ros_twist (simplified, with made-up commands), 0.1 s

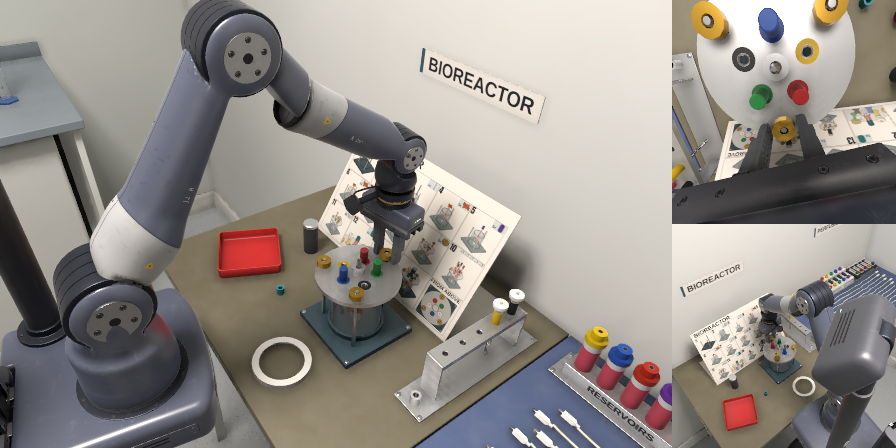R 538 52 158, -1 0 -100, -34 94 0, 32. Base. Camera 132 -557 772, 35 72 -60, 91 -42 2

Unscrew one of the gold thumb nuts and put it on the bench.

twist: {linear: {x: 0.000, y: -0.001, z: 0.004}, angular: {x: -0.01, y: 0.01, z: 0.07}}
gripper: {position: 0.000}
cmd_vel: {linear: {x: 0.000, y: 0.000}, angular: {z: 0.00}}
